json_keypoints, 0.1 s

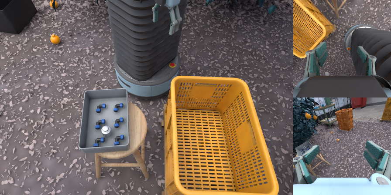R 213 -338 794, 95 13 -29, 6 -97 -23, 120. L 195 281 780, 1 0 -100, 0 -100 0, 87. Camera 700 678 1247, -38 -36 -85, -71 71 1
{"right": {"points": [99.3, -353.7, 828.6, 208.8, -270.3, 810.1, 217.4, -406.2, 777.6]}, "left": {"points": [193.7, 280.7, 900.0, 195.6, 227.3, 779.9, 195.0, 334.8, 780.2]}}

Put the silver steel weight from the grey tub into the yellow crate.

{"right": {"points": [99.6, -353.5, 828.7, 209.1, -270.1, 810.1, 217.7, -406.0, 777.6]}, "left": {"points": [231.7, 291.9, 907.7, 239.8, 251.3, 787.4, 237.8, 335.8, 788.5]}}
